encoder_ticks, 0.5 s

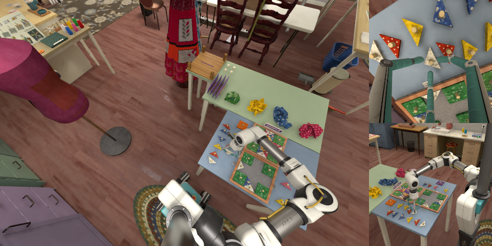R joints 97 27 -107 95 -89 74 -67, 508 -19 40, 0 0 -100, 70 -71 0, 37, tips 0 -25 199, 21 12 199, -22 12 199. Torso joints 328. Base. Camera 89 38 1035, 33 32 -89, 68 -73 -1
3153,2351,827,3132,1039,2889,1289,37,0,-25,199,21,12,199,-22,12,199,328,0,0,2048

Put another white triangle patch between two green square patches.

3137,2350,820,3123,1025,2875,1286,10,0,-10,199,9,5,199,-9,5,199,327,0,0,2048
